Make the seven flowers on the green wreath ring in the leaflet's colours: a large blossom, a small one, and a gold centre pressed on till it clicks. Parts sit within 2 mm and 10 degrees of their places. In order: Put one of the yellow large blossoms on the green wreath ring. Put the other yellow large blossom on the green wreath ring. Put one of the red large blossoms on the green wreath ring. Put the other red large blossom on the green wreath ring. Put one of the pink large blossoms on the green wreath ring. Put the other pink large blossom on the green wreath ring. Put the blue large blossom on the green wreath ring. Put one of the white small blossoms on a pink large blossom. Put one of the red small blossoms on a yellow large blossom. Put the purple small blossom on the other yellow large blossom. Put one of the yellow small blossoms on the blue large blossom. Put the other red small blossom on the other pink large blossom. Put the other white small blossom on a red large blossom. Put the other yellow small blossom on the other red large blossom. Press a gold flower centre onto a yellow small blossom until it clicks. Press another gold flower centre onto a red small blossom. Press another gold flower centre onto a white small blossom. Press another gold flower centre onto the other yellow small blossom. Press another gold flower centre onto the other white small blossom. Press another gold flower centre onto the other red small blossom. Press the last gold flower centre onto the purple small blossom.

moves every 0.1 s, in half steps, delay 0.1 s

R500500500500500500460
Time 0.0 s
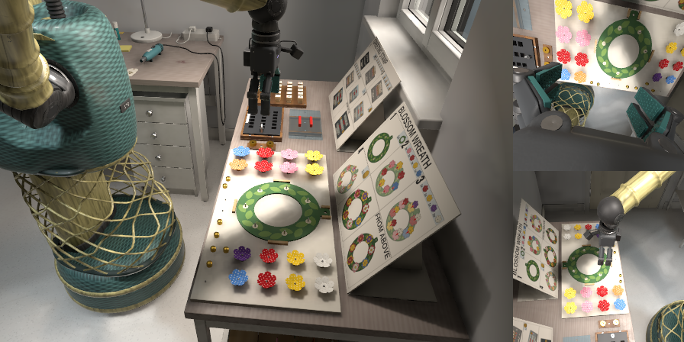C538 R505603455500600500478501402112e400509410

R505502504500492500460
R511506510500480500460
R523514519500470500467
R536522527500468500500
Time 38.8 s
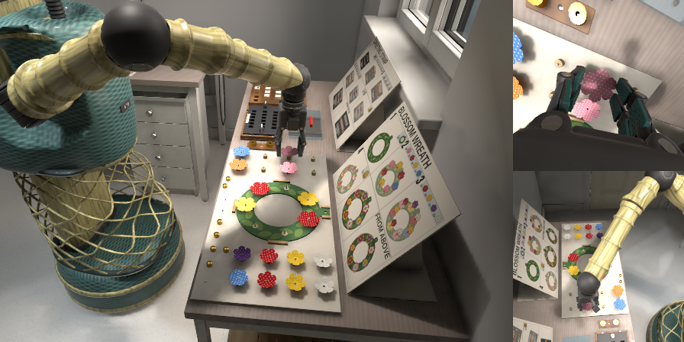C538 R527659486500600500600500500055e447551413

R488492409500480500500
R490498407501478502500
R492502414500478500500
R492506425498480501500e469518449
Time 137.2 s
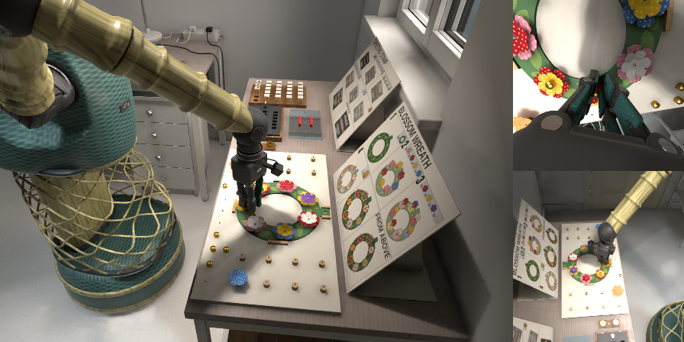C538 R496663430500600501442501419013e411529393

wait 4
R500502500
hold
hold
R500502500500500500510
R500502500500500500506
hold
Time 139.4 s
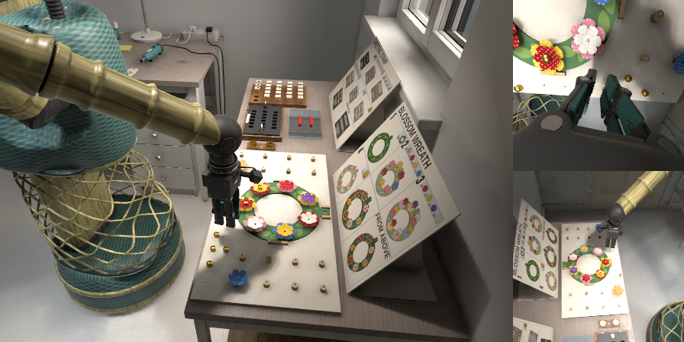C538 R482658409501600501472501404019e388534375

R489514486500474500500e488526477
R497512495500480500500
R500506500498488501500
R501502502498494501500
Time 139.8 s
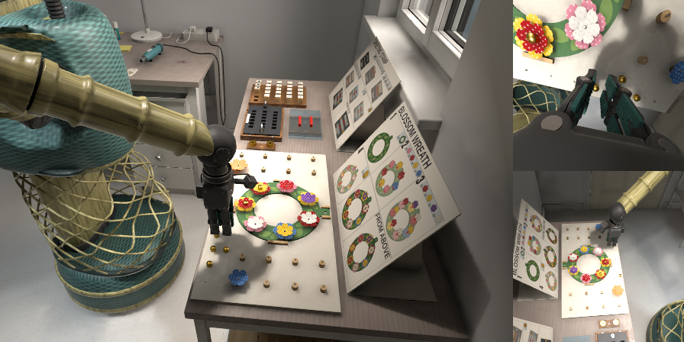C538 R479661405501600501489501401019e384538370

hold
hold
hold
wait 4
R499506503
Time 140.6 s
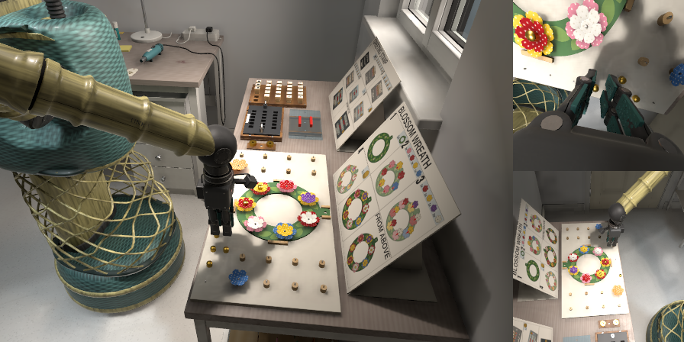C538 R479661405500600500490500400019e385538370

R498514504
R499520503
R498522501
R500518500
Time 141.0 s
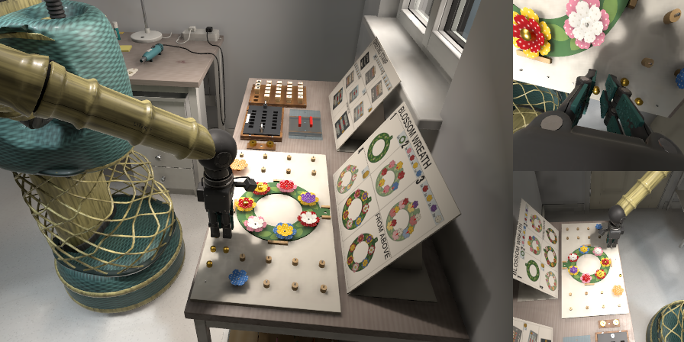C538 R479665406500600500490500400019e387539371

R501510502
hold
hold
hold
hold
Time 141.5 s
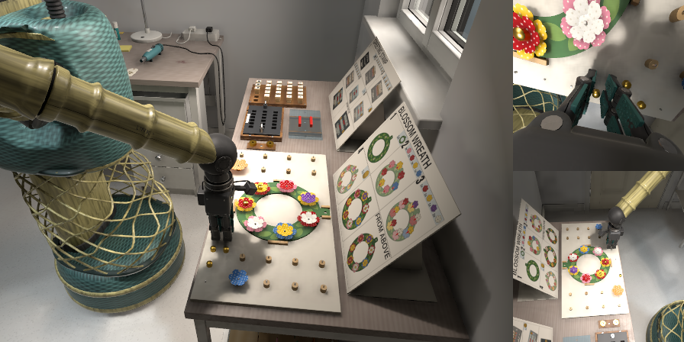C538 R479666406500600500490500400019e388540371

R500500500500500500490
hold
hold
hold
R498498501
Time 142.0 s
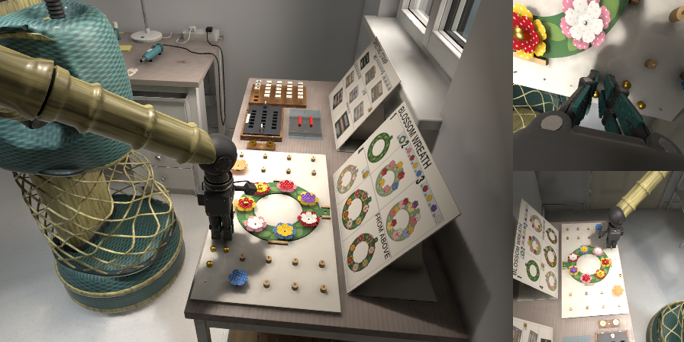C538 R479666406500600500490500400012e388540371

R498490501500500500496
R501478502500498500500e488500496
R511462507500490500500
R526454512500482500500
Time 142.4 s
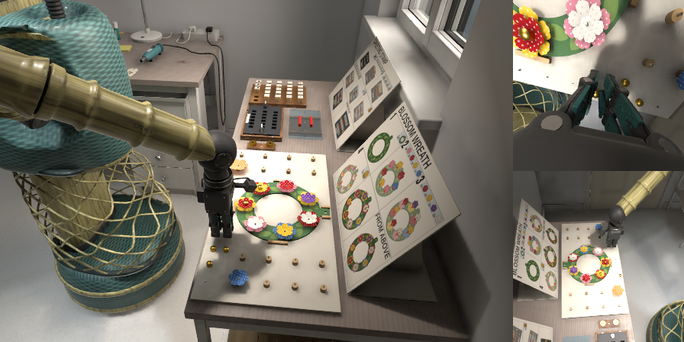C538 R479663406500600500492500400012e386539370

R550466521500476500500
R570484530500472500500e558508518
R573498531500470500500e565516519
R566502528500470500500e560516517
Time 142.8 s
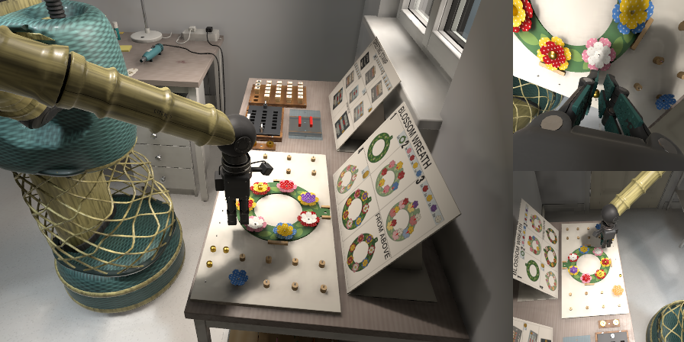C538 R493658411500600500513500401012e396540374

R552504524502472499500
R542508519502472499500
R528512511501474497500
R516512507499480498500
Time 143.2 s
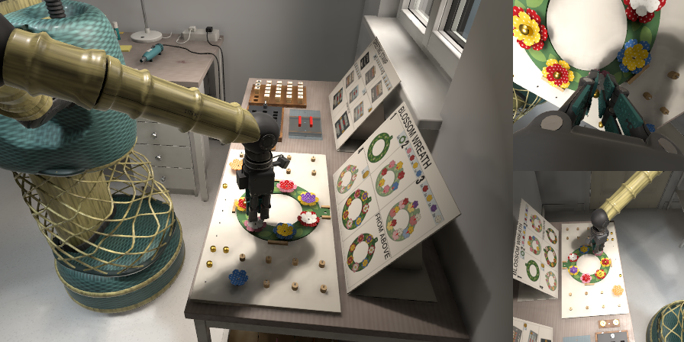C538 R502659415499600501531501405012e404542376

R508506505499486498500
R502504503500490500500
R500502500500494500500
R499502498
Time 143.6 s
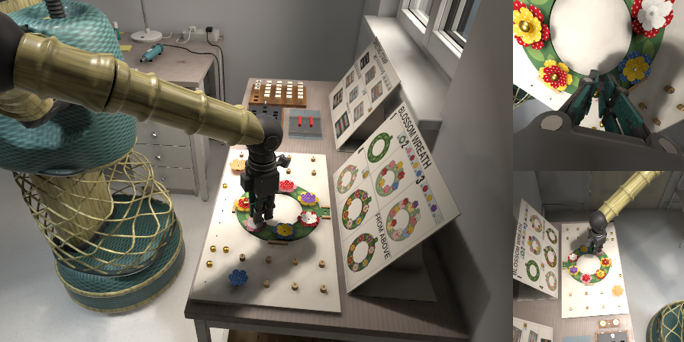C538 R503660415500600500541500409012e406544377

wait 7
R501500502
R501502502
R501504502
R500506500
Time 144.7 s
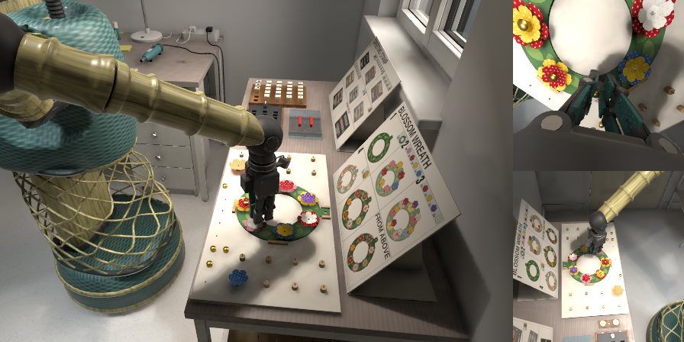C538 R503661415500600500541500409012e406544377

R500508500
R500508500
R501508502
R499508503e501510494
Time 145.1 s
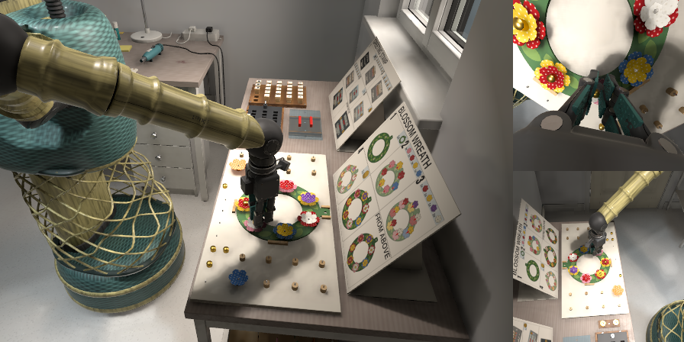C538 R503663415500600500541500409012e407545377

R501508502e501510494
R500512500e502508496
Re502506499
R500512500
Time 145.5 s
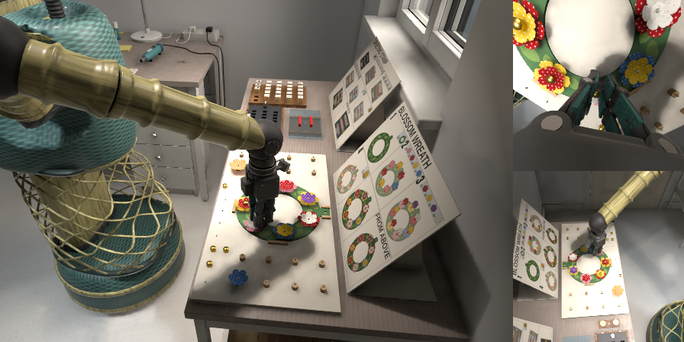C538 R503663415500600500541500409012e408546376

R500510500
R500506500
R500504500
R500502500
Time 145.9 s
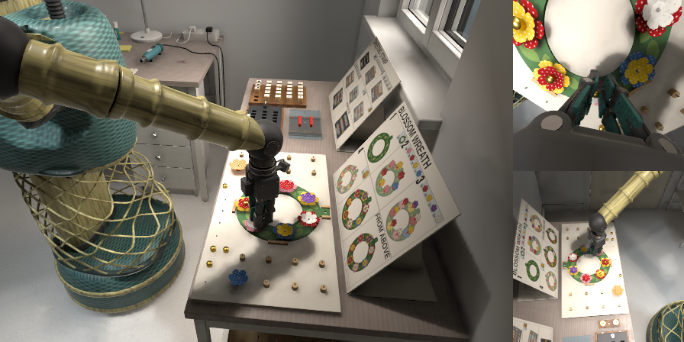C538 R503664415500600500541500409012e407546376

R501500502
hold
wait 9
R500500500500500500510
R500500500500500500506
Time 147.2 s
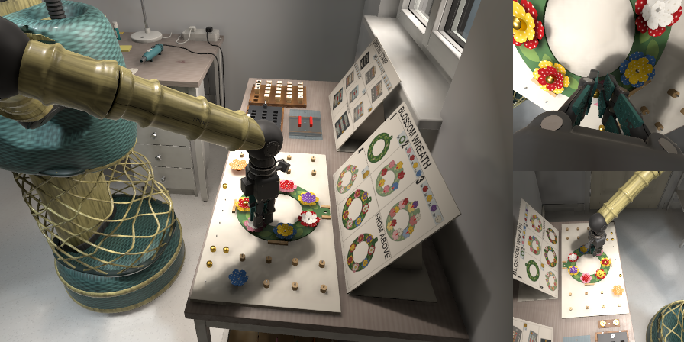C538 R503664415500600500541500409012e407546376

hold
hold
hold
R499494503
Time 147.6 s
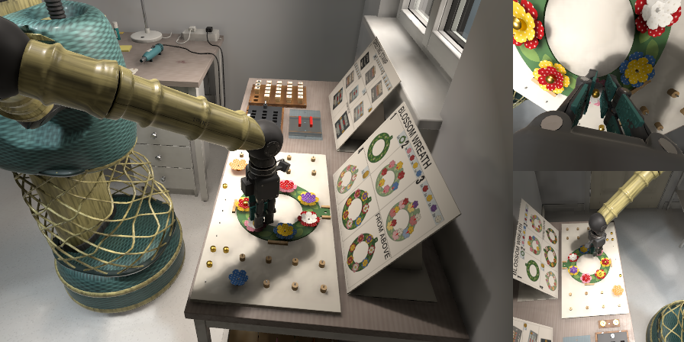C538 R504663415500600500541500409018e407546376

R498484501
R493474493
R480466479
R464472461
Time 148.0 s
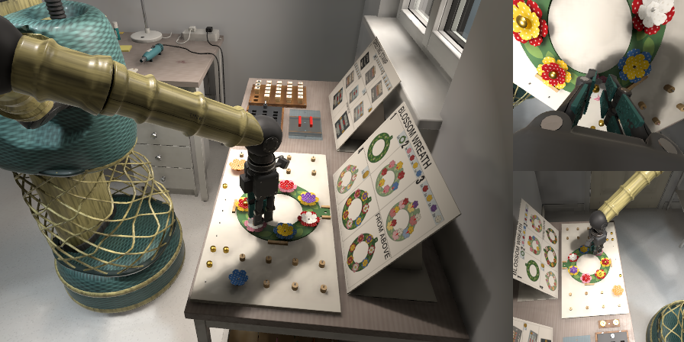C538 R502660414500600500541500409019e405545376

R449484444e430508458
R443496438e428518455
R448502443
R458508455
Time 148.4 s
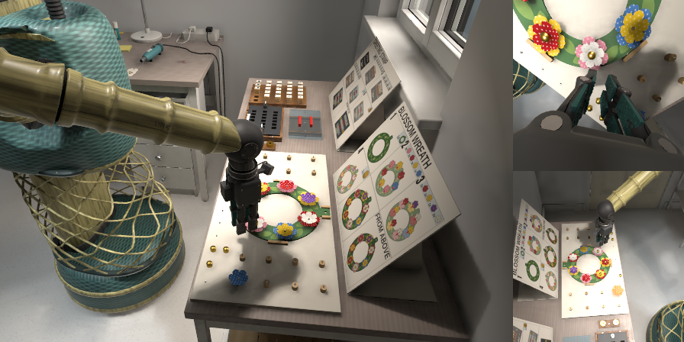C538 R492657402500600501541501409019e392546368

R469512465
R480514479
R493514493
R499510498
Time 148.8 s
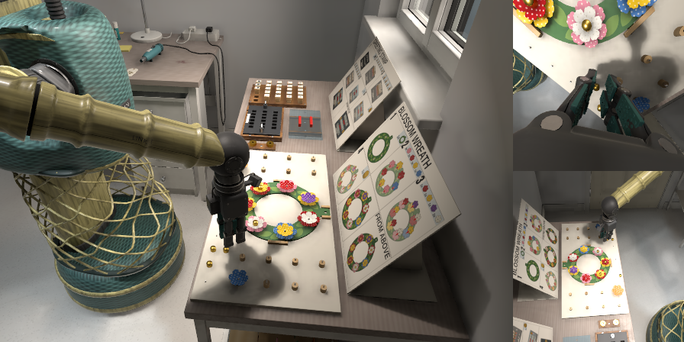C538 R486660396500600501541501409019e383548364

hold
R498502501
hold
hold
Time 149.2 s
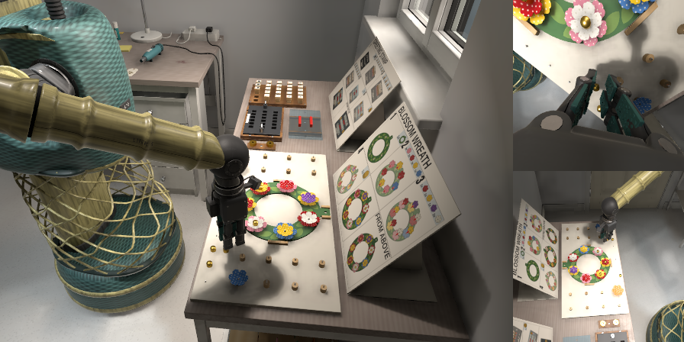C538 R486661396500600500541500409019e384549364

hold
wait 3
R501506502
R501516502
R500522500e506514494
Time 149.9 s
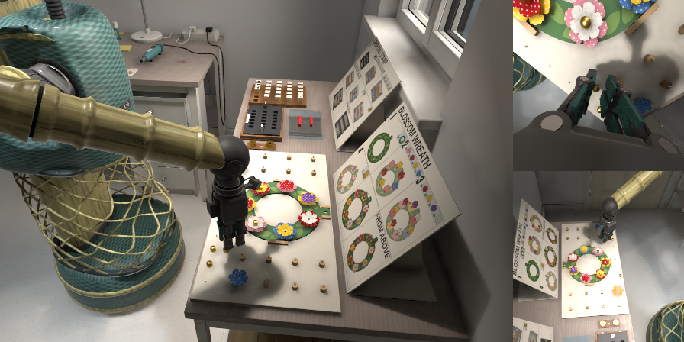C538 R486663396500600500541500409019e385549364

R498522501
R498516501
R501510502
R501504502
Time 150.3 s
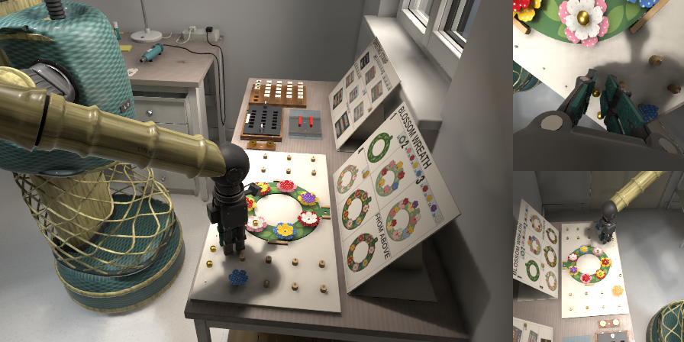C538 R486666396500600500541501409019e386551363

hold
hold
hold
hold
R500500500500500500490
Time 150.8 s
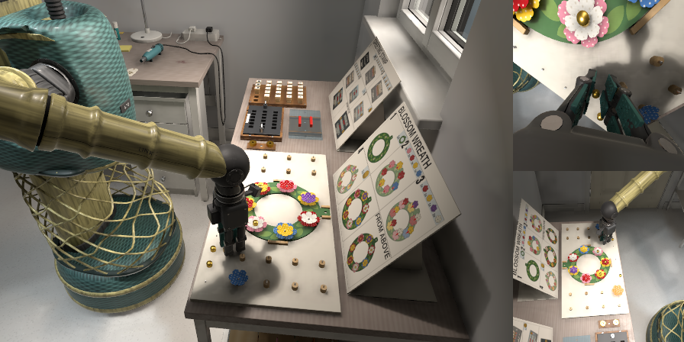C538 R486667396500600500541500409019e386551363

hold
hold
hold
R498498501500500500496
R498490501
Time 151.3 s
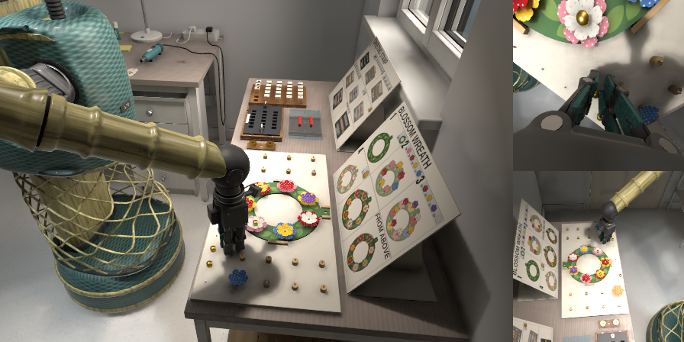C538 R486667396500600500541501409012e386551363

R501478502
R513464506
R529456513
R557464524e545486524
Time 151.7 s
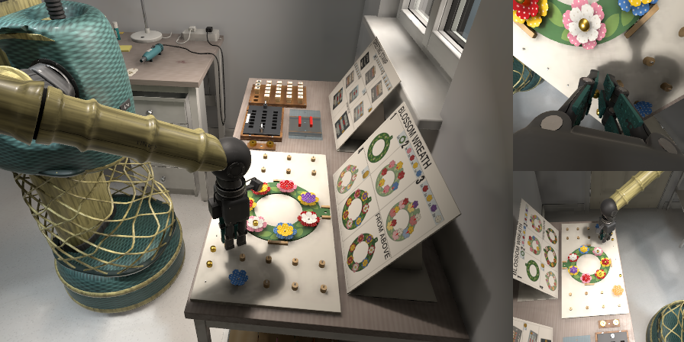C538 R487661397500600501541501409012e385549364

R581480533e573492535
R590494536e584496542
R589496535e579502541
R578498532e571506536
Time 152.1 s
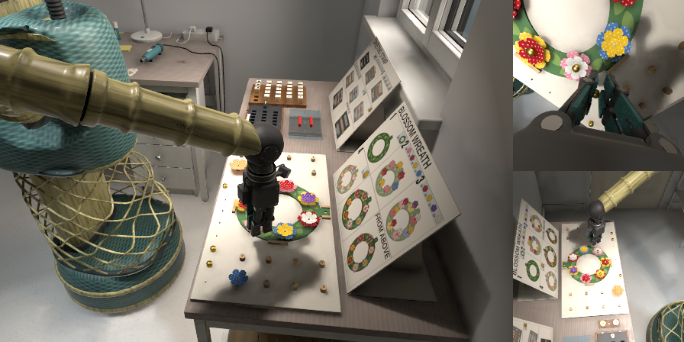C538 R504657403499600500541501409012e399547371

R571504527
R556510522
R543512516
R528512511
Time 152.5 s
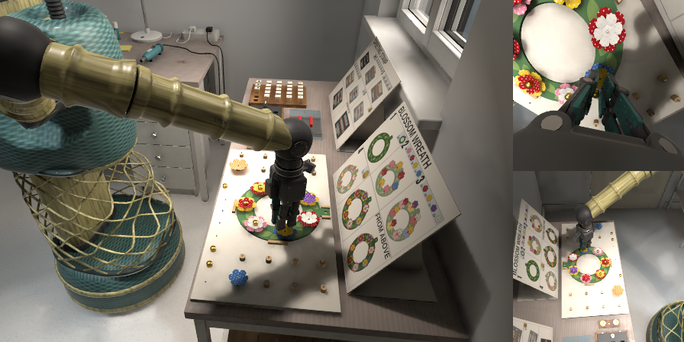C538 R518658408499600500541501409012e414548379

R517510508
R508506505
R504502502
hold
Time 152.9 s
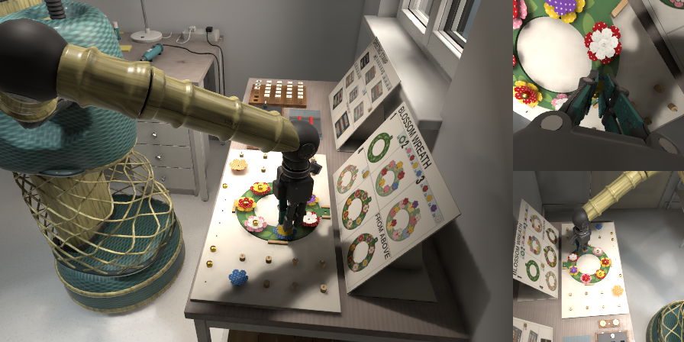C538 R522660409500600500541500409012e418550381

R500502500
hold
hold
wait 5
R501500502
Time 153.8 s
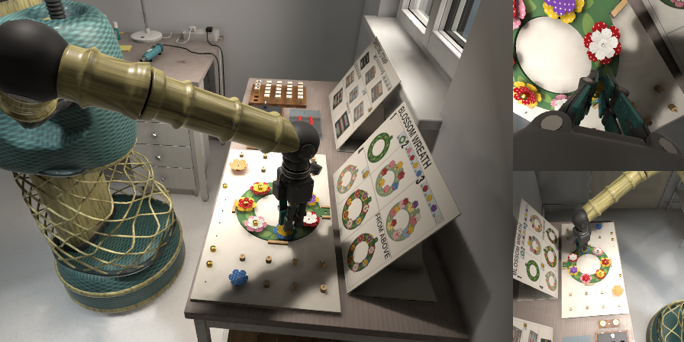C538 R522661409500600500541500409012e418550381

R503502501
R503504501
R502506499
R500508500
R498508501
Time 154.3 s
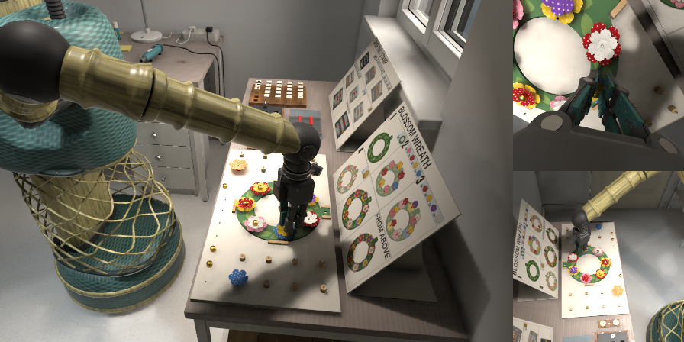C538 R522662409500600500541500409012e419550381

R499508503
R501508502
R500508500
R500510500
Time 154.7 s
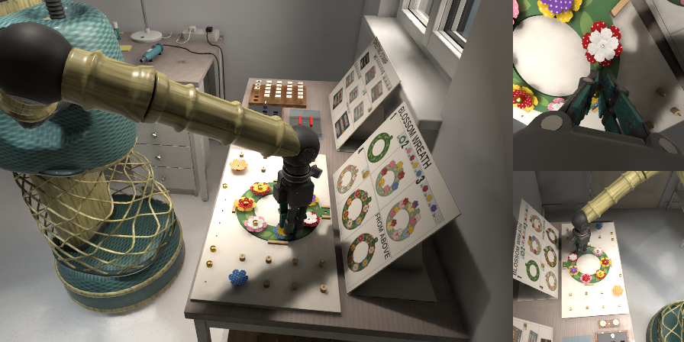C538 R522663409500600500541500409012e420551382

R500512500
R500512500
hold
R500506500e496510490
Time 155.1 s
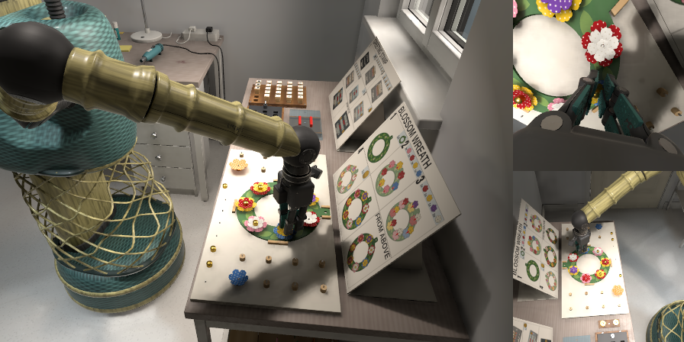C538 R522664409499600500541500409012e420551382

R500504500e495508491
R500500500e495502496
Re497498499
hold
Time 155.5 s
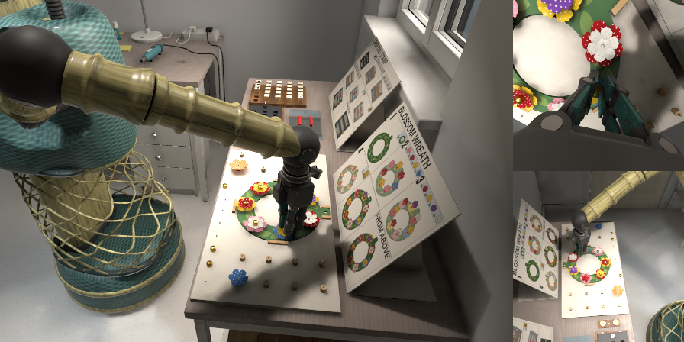C538 R522664409500600500541500409012e419552381

hold
hold
R501500502500500500510
R501500502500500500506
hold
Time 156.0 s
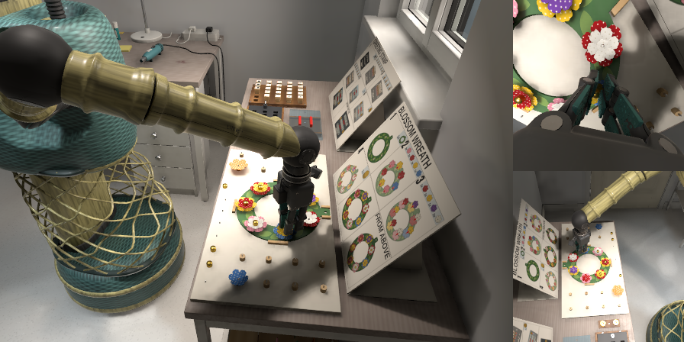C538 R522664409500600500541501409013e419552381

R500500500
R500494500
R500486500
R491476496
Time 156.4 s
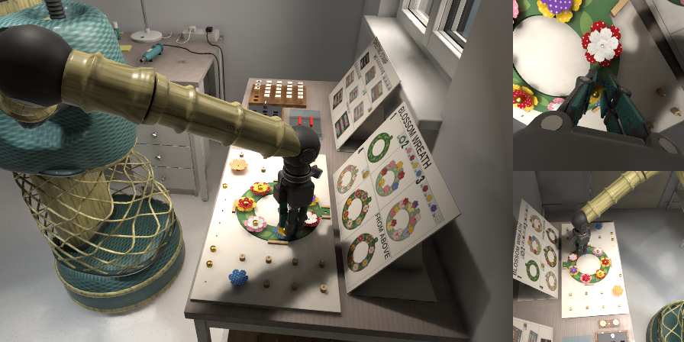C538 R522663409500600500541501409019e419551381

R474470488
R449472475
R428480462e426490456
R415490453
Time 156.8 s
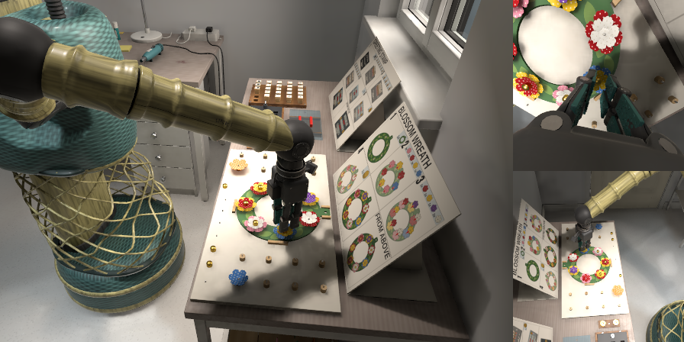C538 R517658406500600500541500409019e412548378

R409498450
R406500450
R407498451e404512454
R415500453e407518456
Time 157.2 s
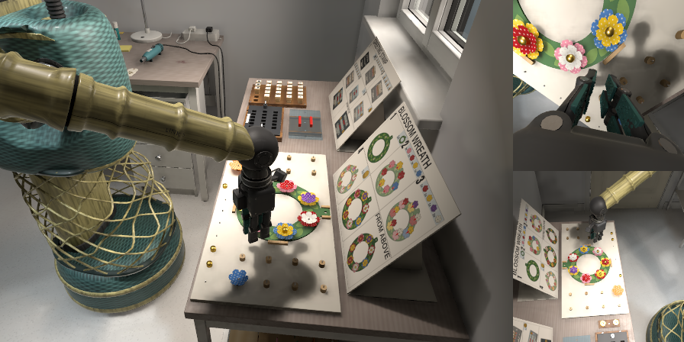C538 R495657395500600501541500409019e387548365

R427504461e423518465
R439508469e437516473
R452510475
R468512482
